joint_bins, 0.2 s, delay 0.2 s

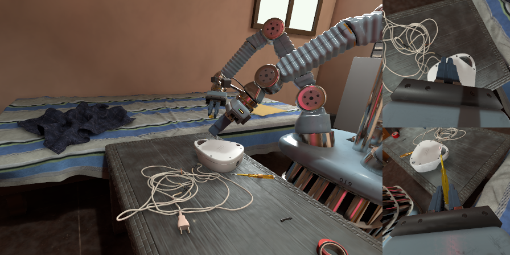R joints 49 15 0 116 52 57 43, 435 -394 497, 54 61 -57, 75 -66 1, 16. L joints -44 45 -11 96 139 -15 37, 586 -147 524, 55 -34 -77, -53 -85 -1, 3. Torso joints 155. Camera 964 404 763, -44 -83 -33, -89 45 6

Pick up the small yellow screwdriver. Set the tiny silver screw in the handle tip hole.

128 128 128 128 128 128 128 0 131 144 142 105 127 119 120 0 128
